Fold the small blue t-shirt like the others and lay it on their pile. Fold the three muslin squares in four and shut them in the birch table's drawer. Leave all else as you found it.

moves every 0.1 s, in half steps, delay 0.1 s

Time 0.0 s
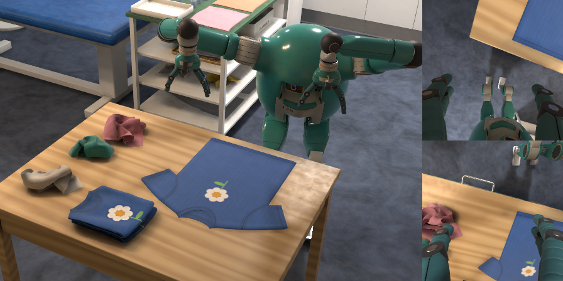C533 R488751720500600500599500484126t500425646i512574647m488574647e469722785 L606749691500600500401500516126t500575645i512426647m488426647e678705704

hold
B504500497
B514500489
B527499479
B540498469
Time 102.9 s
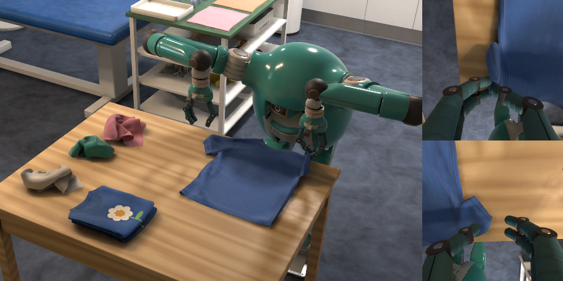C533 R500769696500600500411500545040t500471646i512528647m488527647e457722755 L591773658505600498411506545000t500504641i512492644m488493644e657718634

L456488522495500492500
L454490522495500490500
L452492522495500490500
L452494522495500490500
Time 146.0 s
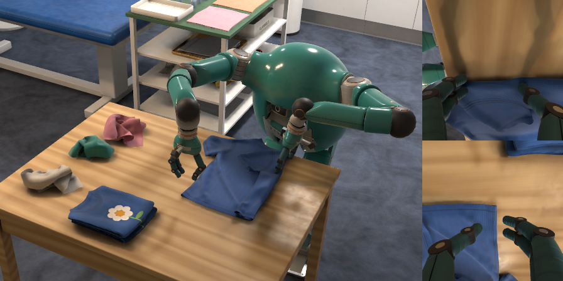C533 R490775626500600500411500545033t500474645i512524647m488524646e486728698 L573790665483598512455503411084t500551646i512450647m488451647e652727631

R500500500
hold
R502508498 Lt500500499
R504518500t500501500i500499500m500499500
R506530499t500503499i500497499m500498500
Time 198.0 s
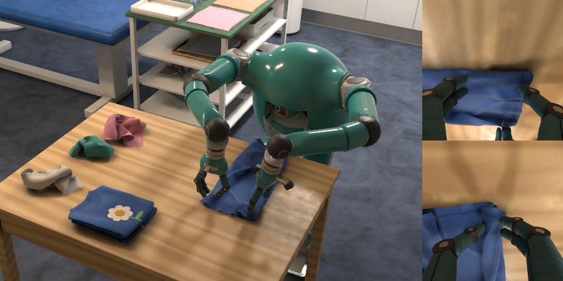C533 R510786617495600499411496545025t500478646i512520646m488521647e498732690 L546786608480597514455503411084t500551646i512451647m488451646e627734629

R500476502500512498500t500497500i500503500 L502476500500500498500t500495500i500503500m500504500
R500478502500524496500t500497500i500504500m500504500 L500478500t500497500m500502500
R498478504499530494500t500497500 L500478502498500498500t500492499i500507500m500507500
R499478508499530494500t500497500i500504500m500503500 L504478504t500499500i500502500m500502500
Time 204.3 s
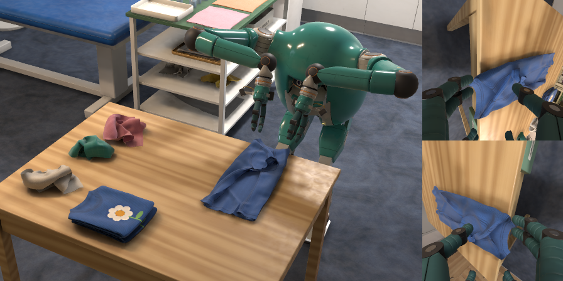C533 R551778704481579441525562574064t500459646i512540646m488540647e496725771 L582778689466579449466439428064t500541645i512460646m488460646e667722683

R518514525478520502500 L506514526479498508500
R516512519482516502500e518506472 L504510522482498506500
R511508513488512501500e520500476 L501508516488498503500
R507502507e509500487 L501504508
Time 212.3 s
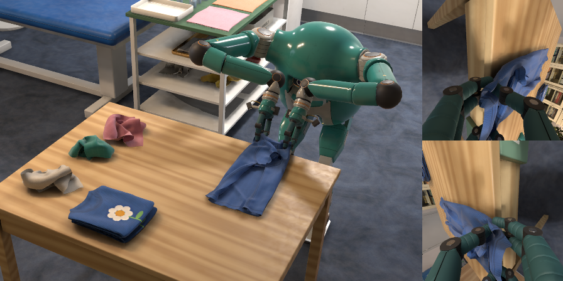C533 R553789702472572436534570563000t500493642i512507644m488507644e500733763 L578789690465572440469431435000t500506641i512493644m488493644e658729681

R497450486513498493500m500481491 L497452486515500493500
R495450484517498491500t500522487 L497450484517500492500
R492452481521500488500 L494452480521502490500
R490454477521498486500 L492454475523502490500t500480489
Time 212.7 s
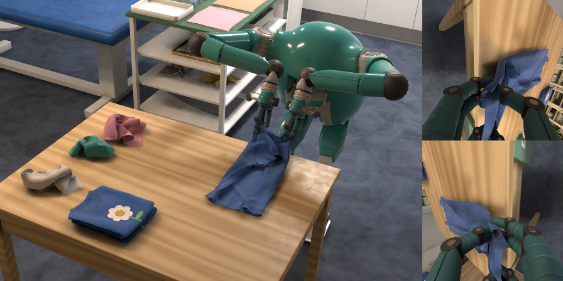C533 R552779699478580444538560571000t500493642i512507644m488507645e500725766 L577778687469580449465440428000t500506641i512493644m488493644e662722683

R490456475523498484500i500483492 L490456473525502492500
R488458473523498484500 L490458473525502492500t500480488m500517491
R489462471523498484500 L490462473525502490500i500518491m500518491
R487466471521498484500 L489466471525502490500
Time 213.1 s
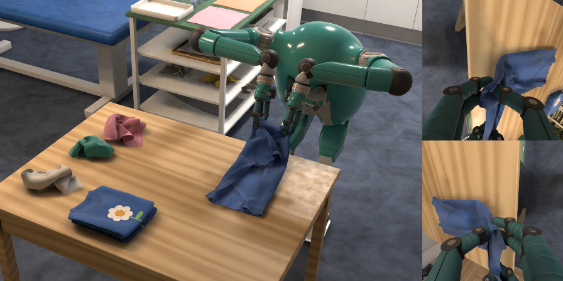C533 R550770694488590459542542580000t500493642i512507644m488507645e501722765 L575769681474590466461458418000t500505642i512493644m488493644e663719684

R488470473521498486500 L487470471525502492500
R487472471521498486500 L487472471525502492500
R485474469523500484500e526490476 L487476469525502492500t500480488
R485476469521500484500m500480490 L487478469523502492500
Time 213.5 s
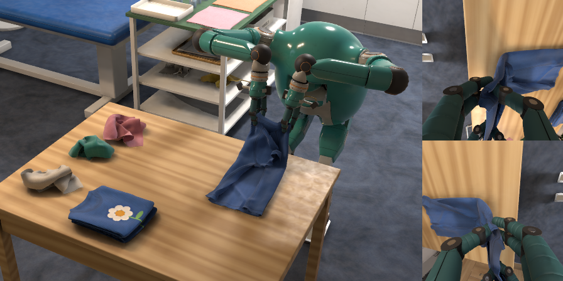C533 R548763688500597474545523586000t500493642i512507644m488507645e506721761 L573763675480597485457477413000t500505642i512493644m488493644e658719684

R490482475517498489500 L490484475519502492500
R492490483511498491500 L492488483514500495500
R495496492506500496500 L495494490e486496503
L500498496502500500500e496492502
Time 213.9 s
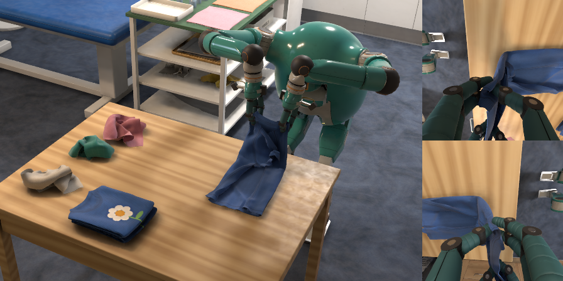C533 R546760684509599486545509589000t500494642i512507644m488507645e510721757 L571760671484599498456491411000t500505642i512493644m488493645e652719685

R500500500
hold
hold
hold
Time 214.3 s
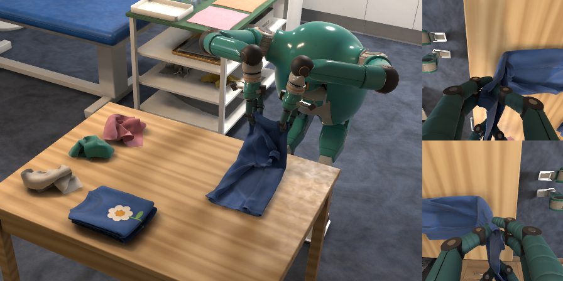C533 R546760684508599486546509589000t500494642i512507644m488507645e510721757 L571760671484599498455491411000t500505642i512493644m488493645e652719685

hold
L500500500
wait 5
B504500500
B513500501
B527500501
B540501501
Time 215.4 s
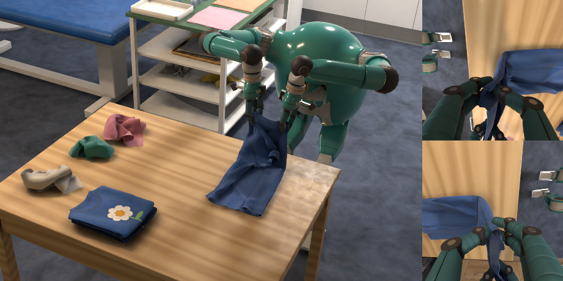C533 R545760681508599485546509589000t500494642i512507644m488507645e507721752 L570759668484599498456491411000t500505642i512493644m488493645e650719680

B551501502
R498502496 B558501502
B562501503
B563501503
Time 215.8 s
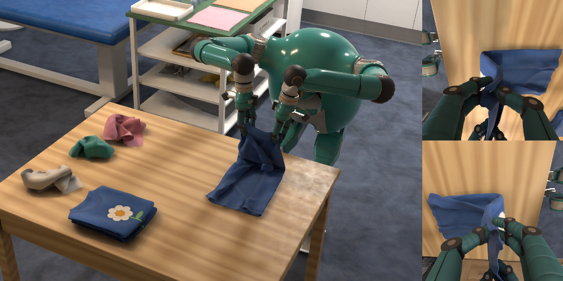C533 R535760660508599486545509589000t500494642i512507644m488507645e497721730 L561760647484599498456491411000t500505642i512493644m488493645e640719659

B561501502
B556501502
B549501502
B539501502
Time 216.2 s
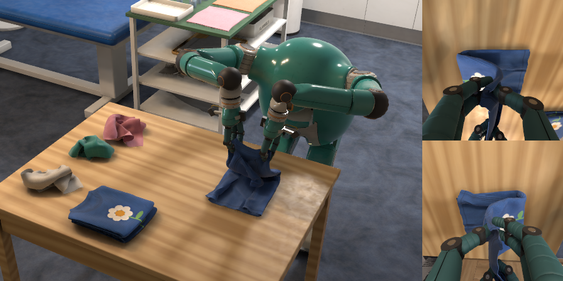C533 R525760636509599486544509589000t500494642i512507644m488507645e487721707 L550760623484599498457492410000t500505642i512493644m488493645e630719637

B526500501
B512500500
hold
hold
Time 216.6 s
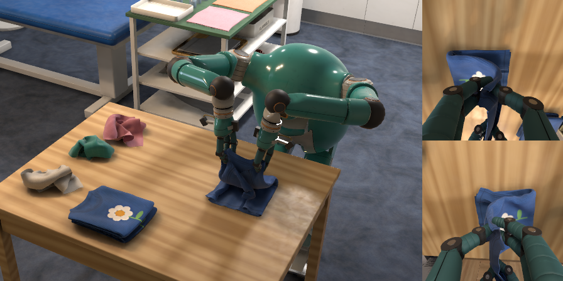C533 R520760627509599486544508589000t500494642i512507644m488507645e484721700 L546760615484599498457492410000t500505642i512493644m488493645e627719630

hold
hold
hold
hold
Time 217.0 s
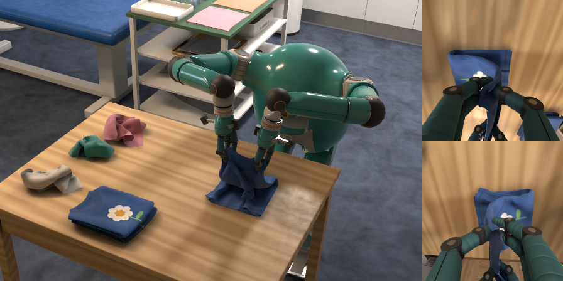C533 R521760628509599486544509589000t500494642i512507644m488507645e484721700 L547760615484599498457491410000t500505642i512493644m488493645e628719631

hold
R503490506502500500500 L503490506502500500500
R505480514504500498500 L505480512504502498500
R512468521506500497500 L510470521506502497500
R515464529508502497500i500483491 L512466527506502497500
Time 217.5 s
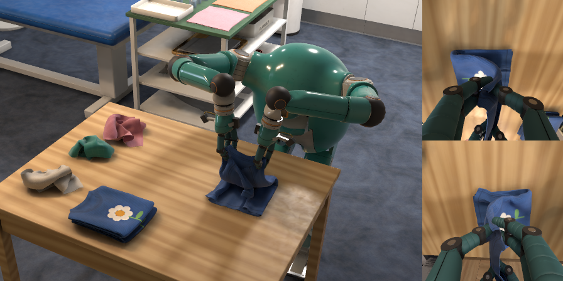C533 R522757630510599488544507589000t500494642i512507644m488507645e484719701 L547757617485599500456494410000t500505642i512493645m488493645e628717631

R515468533508502495500 L515466531508502495500
R515474537508500495500 L517474535508502495500
R517480539508500495500 L517480537508502495500
R519486538508500497500 L519486538508500495500
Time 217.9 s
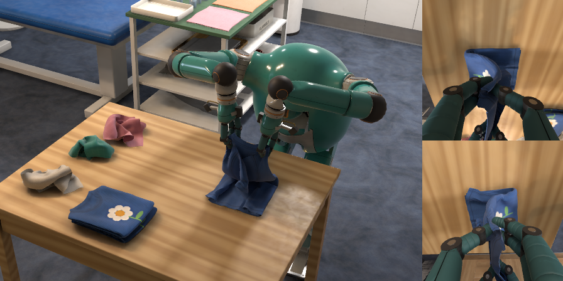C533 R525751637512599493545501589000t500494642i512507644m488507645e483716703 L551751624488599505455499411000t500505642i512493645m488493645e629715632

R520490540508500497500 L520490542508500497500
R520492542508500495500 L520492542508502497500
R517494537508500495500 L517494535508500495500
R512498527 L512498527
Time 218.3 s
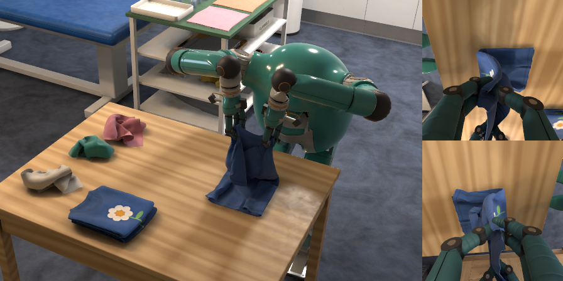C533 R529749645514599497545496589000t500494642i512507644m488507645e482715705 L554749632489599510454504411000t500505642i512493645m488493645e632714632

R505500516 L507500515
L503500506502502500500
hold
hold
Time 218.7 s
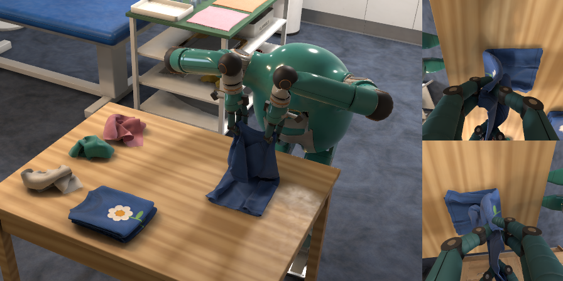C533 R530748649515599499545494589000t500494642i512507644m488507645e481715706 L556748636491599513454507411000t500505642i512493645m488493645e633714632

hold
hold
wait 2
R507500511502498498500 L505500512
R514502525 L512502525502500500500
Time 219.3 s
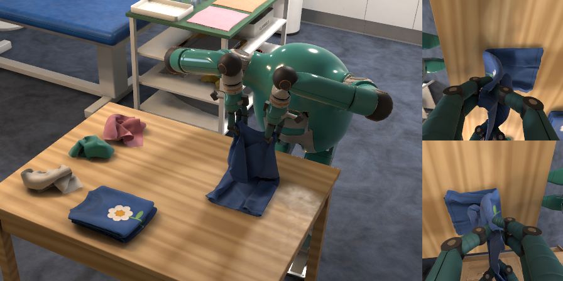C533 R531749650516599500544493589000t500494642i512507644m488507645e480715706 L557749637491599513454507411000t500505642i512493645m488493645e633714632

R517504533504500498500 L517502531
R517506531504500496500 L517506531504500500500
R510512519504500496500t500522487 L510512519506500499500
R500516504504500496500 L502518502506500499500
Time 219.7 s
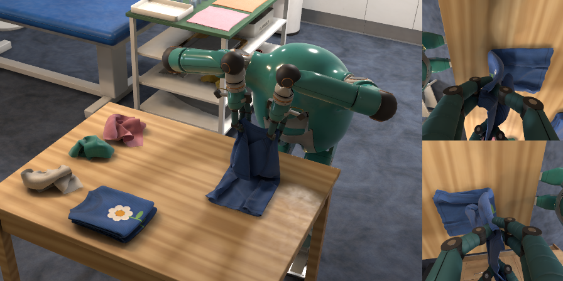C533 R534750655518598502544491589000t500494642i512507644m488508645e479716708 L559750643491599515454509412000t500505642i512493645m488493645e636714631

R493520487504500496500 L495520486506500499500
R488522475504500498500 L488522475m500519491
R485518469504498500500 L483518469504500498500
R483512467504498500500 L483512467
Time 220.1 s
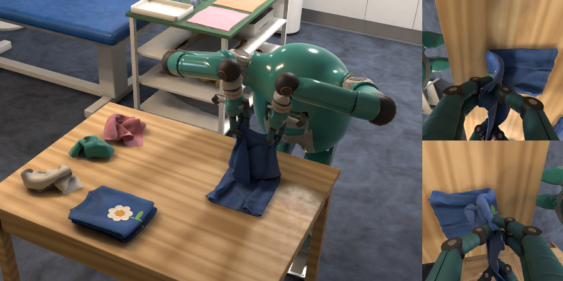C533 R532754651520598505543487589000t500494642i512507644m488508645e479719705 L557754638492598519454513412000t500505642i512493645m488493645e634717630

R481508465 L481508465502500498500
R481506465502500498500 L481506465i500519491
R483508465502500498500 L483508467502500500500e478500502
R483512467502500500500 L483512467504500500500m500519490
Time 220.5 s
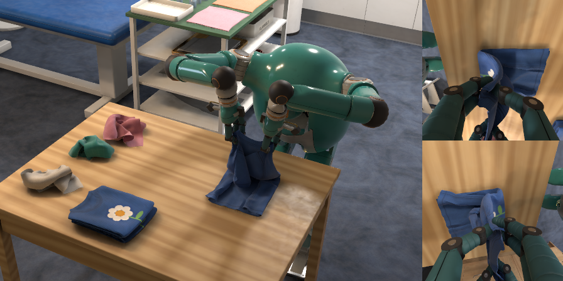C533 R528756644521597507543484589000t500494642i512507644m488508645e482721702 L554756631493598521454515412000t500505642i512493645m488493645e629719630

R485516469504500500500 L483516469504500498500t500479487i500519490
R485520471504500498500 L485522471
R486524473504500498500 L486524473502500498500
R486528475 L488526475504500500500
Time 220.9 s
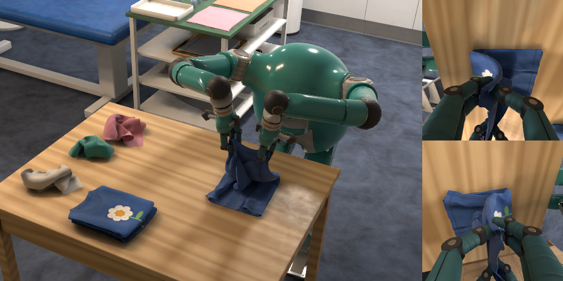C533 R525760638523597510542480588000t500494642i512507644m488508645e485723698 L550760625495597523455518413000t500505642i512493645m488493645e624721630

R488530475502500500500 L488528475504500500500
R488528475504500498500 L488530475502500498500
R488528477 L488530477502500498500
R488528479502500498500 L488530479504500498500
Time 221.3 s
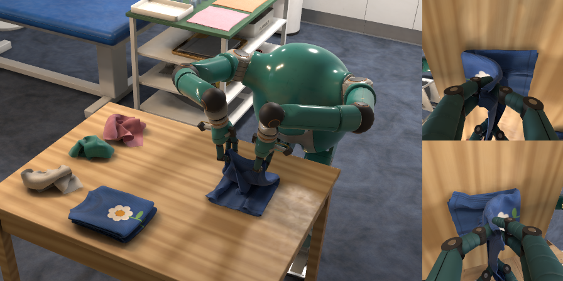C533 R522766633524596513542478588000t500494642i512507644m488508645e488727694 L548766620496597526455521413000t500505642i512493645m488493645e619725630

R488530479502500500500 L488530479
R490532479504500500500 L488530479502500500500
R490532479 L490530479502500500500
R490530481502500498500 L490532481504502498500
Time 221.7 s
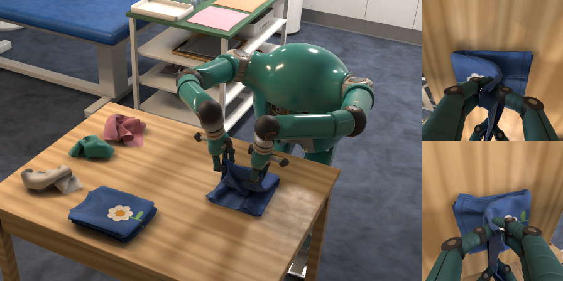C533 R520773628525596515542475587000t500494642i512507644m488508645e492730691 L546773615497596528455524414000t500505642i512493645m488493645e614729631

R493524485502500498500 L493526485
R493520491502500500500 L493518491
R498510496 L497510494
hold
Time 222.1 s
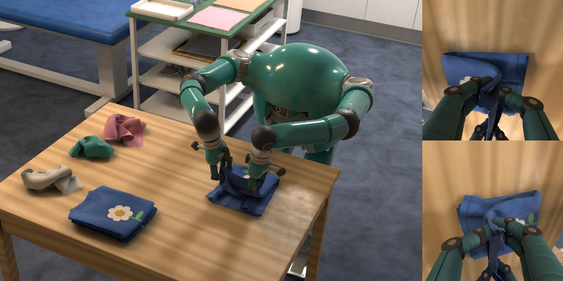C533 R519777626526595517542474587000t500494642i512507644m488508645e495733689 L544777613498596530454525415000t500505642i512493645m488493645e610731632

L500500500
hold
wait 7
L500500500502500500500
hold
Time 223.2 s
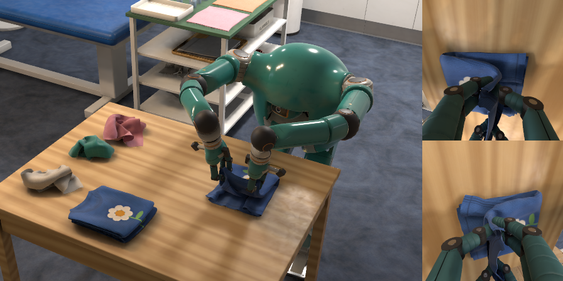C533 R519777626526595516542474587000t500494642i512507644m488508645e495733689 L544777613498596529454525415000t500505642i512493645m488493645e610731632

hold
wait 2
R498504496 L498504496
R495510490 L495510492500500498500
R493516487 L495516488
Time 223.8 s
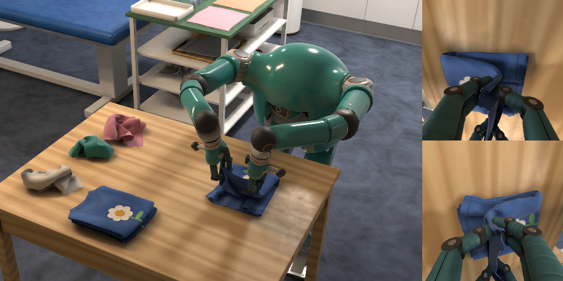C533 R519777625526595516542474587000t500494642i512507644m488508645e496733688 L544778612498595530454526415000t500505642i512493645m488493645e608732632

R493520485502500500500 L493518487502500498500
R493522485 L493520485502500498500
R493524485 L491522485
R491524485 L493524485500500498500
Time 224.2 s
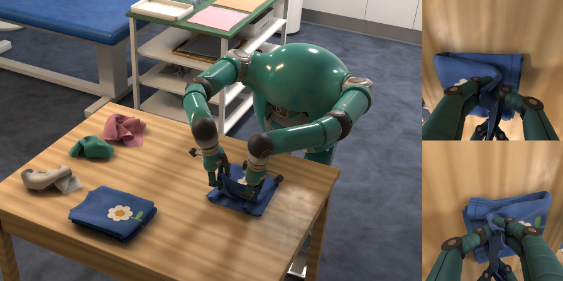C533 R517781623526595517542473587000t500494642i512507644m488508645e500735686 L543781610499595531455528415000t500505642i512493645m488493645e604734634

R493522485t500521487 L493524487t500480488
R491514487496500502500t500513493i500490495m500488494 L493516487494500495500t500488493i500511494m500511494
R491506489492500505500t500501499i500500499m500498498 L493504487485502493500t500500499i500501499m500501499
R494498497488502505500t500483503i500515502m500515501 L497494494481502494500t500518503i500485501m500485501
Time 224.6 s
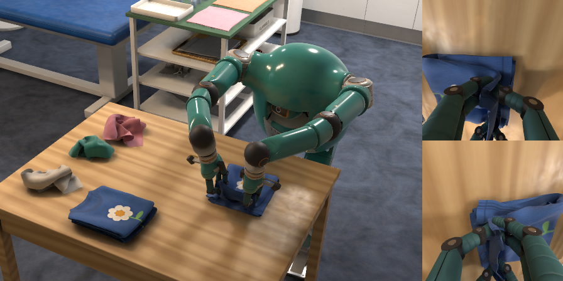C533 R515786619525595516542474587000t500494642i512508645m488508646e504737684 L541786606502596529456527414000t500505642i512493645m488493645e596736638

R498492504488502505500t500489503i500508502m500508501 L502492504481502494500t500512504i500492502m500492502
R503490510490500505500t500483503i500515502m500515501 L505492508484500495500t500518504i500485502m500484502
R505492512492500503500t500482501i500517501m500517501 L505492512488500497500t500517501i500483501m500483501
Rt500483500i500517500m500516500 Lt500516500i500483500m500483500
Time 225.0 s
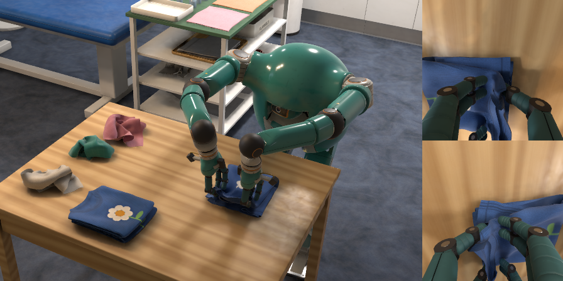C533 R515784620521597508543483589027t500477646i512521647m488521647e494735689 L542784607506599516456517412027t500523646i512479647m488479647e603732635

R500500502498500500500
Rt500496500
Rm500502500
hold
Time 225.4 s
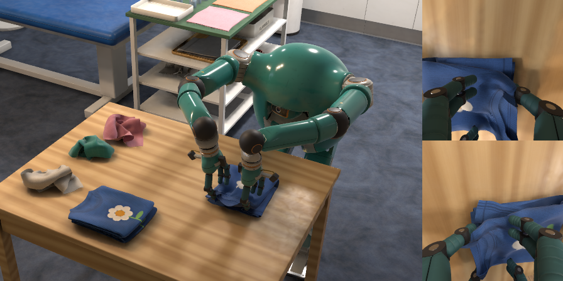C533 R515784620521598507543485589054t500464646i512535647m488535647e493735690 L542784607507599515456516412054t500536646i512465647m488465647e603732635

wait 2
R500500504m500501500 L502502504498500498500
R503502508500500502500t500499500i500501500 L503504508496500496500t500501500i500499500m500499500
R503506510500502504500 L505506510496502496500
R501510510498502504500m500501500 L505510512496502496500
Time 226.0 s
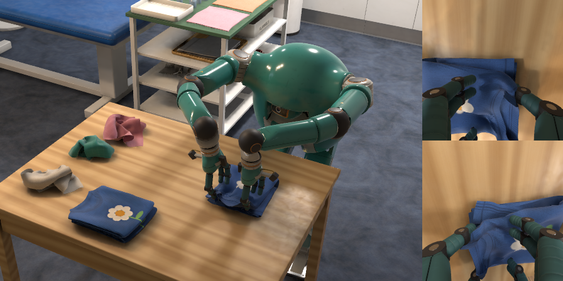C533 R516785622520598507544485589055t500463646i512536647m488535647e492735691 L542785608509599512455515412055t500536646i512465647m488465647e604732634

R501512510 L505514510496500498500
R503514508 L505514508
R502512504 L504512504
R502510502 L500510502
